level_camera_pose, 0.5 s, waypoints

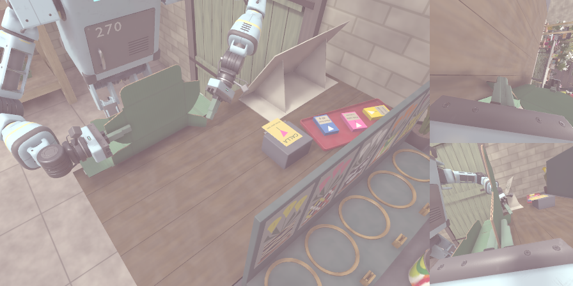R -269 592 622, 79 -1 62, 62 3 -79, 3. L -19 678 774, -39 63 -67, -53 -75 -40, 0. Base. Camera 736, 0 73 69, 100 0 0
R433648405579499562562503421003 L495670444461563433447425460000 B500500500

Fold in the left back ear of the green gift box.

R432648404579501561561502421000 L496669443461563433447425460005
